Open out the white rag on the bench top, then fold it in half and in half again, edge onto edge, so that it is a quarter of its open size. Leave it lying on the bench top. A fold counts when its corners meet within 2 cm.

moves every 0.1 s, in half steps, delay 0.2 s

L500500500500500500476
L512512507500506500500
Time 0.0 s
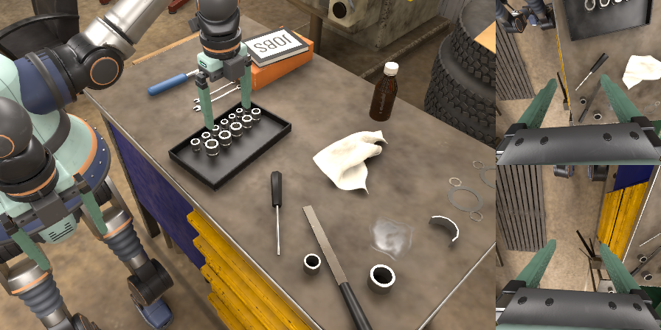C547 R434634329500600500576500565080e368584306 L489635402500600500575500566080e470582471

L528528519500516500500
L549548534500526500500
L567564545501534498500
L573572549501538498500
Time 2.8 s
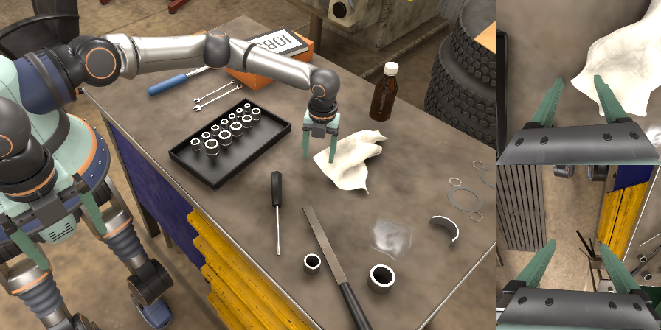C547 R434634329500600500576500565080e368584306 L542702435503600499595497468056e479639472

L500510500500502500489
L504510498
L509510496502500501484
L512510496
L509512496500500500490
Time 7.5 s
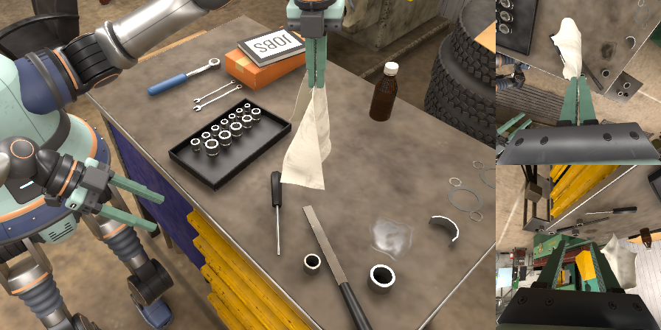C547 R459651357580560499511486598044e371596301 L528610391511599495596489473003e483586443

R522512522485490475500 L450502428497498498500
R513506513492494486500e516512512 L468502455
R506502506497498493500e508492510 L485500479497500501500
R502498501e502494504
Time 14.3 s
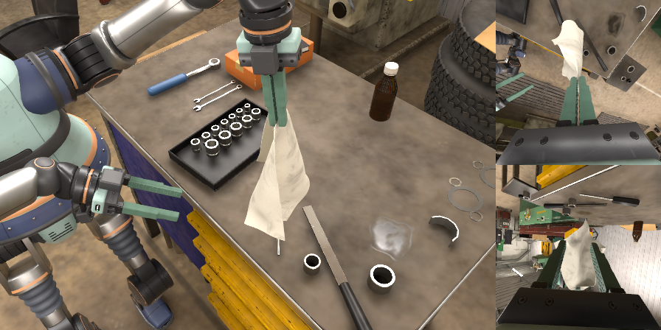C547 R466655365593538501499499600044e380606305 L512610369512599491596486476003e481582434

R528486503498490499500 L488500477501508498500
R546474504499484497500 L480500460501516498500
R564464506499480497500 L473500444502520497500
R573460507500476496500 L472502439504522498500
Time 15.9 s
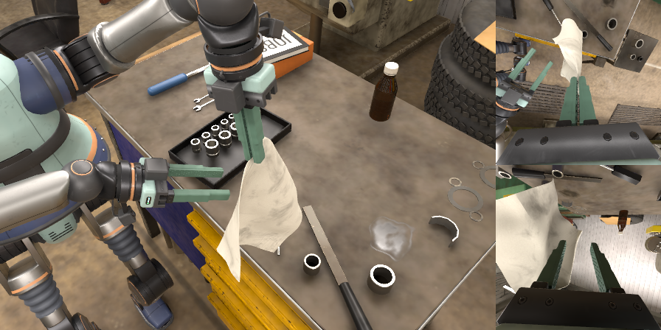C547 R488643367591534524475500597044e381603308 L503610350513599491587484453003e478579419

hold
hold
hold
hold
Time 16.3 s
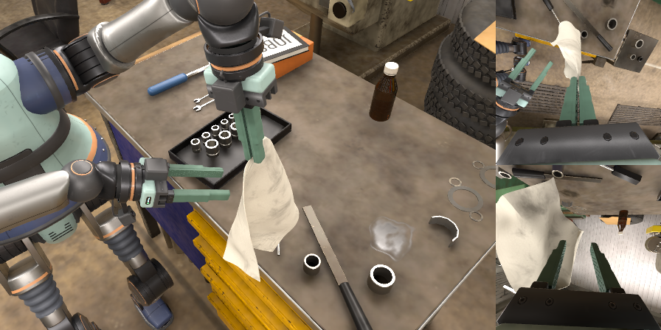C547 R488643367591534524475500597044e381603308 L503610350513599491587484454003e478579419

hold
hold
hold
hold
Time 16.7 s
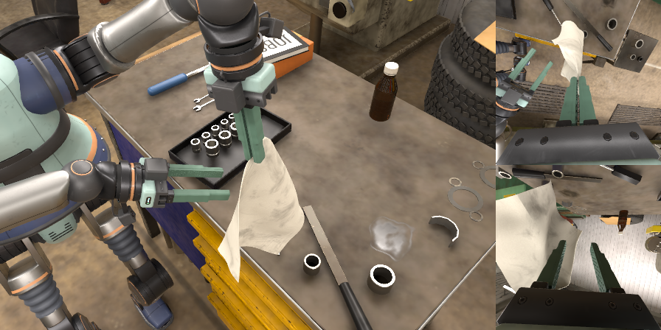C547 R488643367591534524475500597044e381603308 L503610350513599491587484454003e478579419

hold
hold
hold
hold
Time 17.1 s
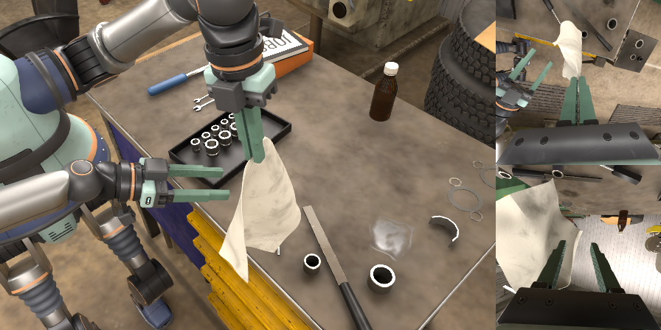C547 R488643367591534524475500597044e381603308 L503610350513599491587484454003e478579419

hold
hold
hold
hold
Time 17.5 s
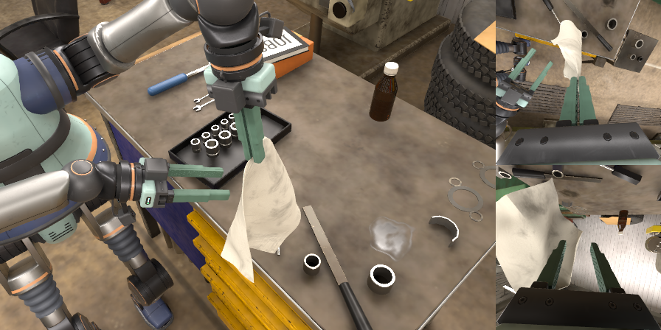C547 R488643367591534524475500597044e381603308 L503610350513599491587484454003e478579419

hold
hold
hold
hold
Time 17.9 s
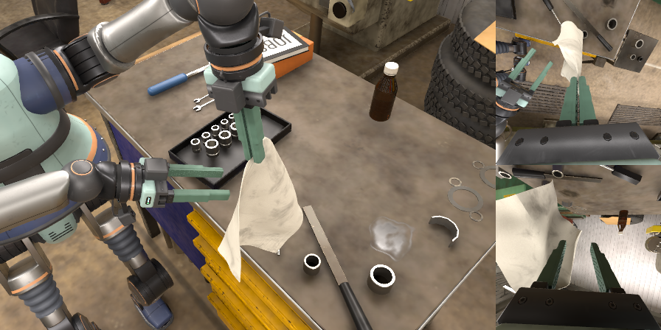C547 R488643367591534524475500597044e381603308 L503610350513599491587484454003e478579419

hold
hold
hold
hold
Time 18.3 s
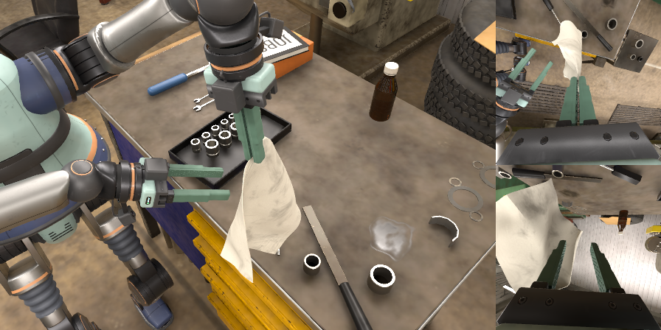C547 R488643367591534524475500597044e381603308 L503610350513599491587484454003e478579419

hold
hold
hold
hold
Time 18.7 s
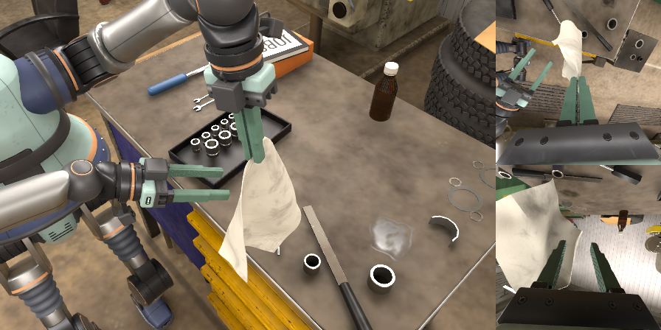C547 R488643367591534524475500597044e381603308 L503610350513599491587484454003e478579419

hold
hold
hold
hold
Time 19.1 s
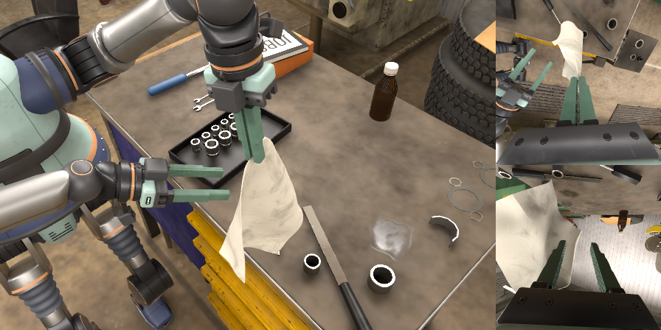C547 R488643367591534524475500597044e381603308 L503610350513599491587484454003e478579419

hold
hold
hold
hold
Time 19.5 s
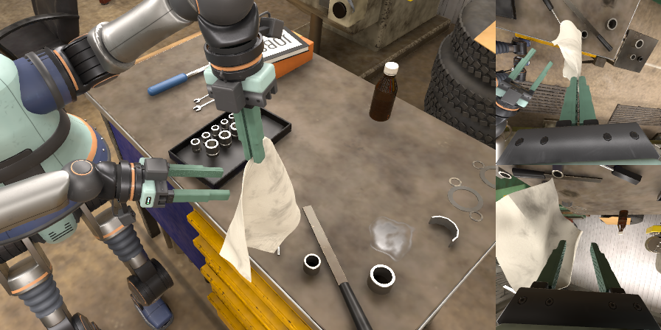C547 R488643367591534524475500597044e381603308 L503610350513599491587484454003e478579419

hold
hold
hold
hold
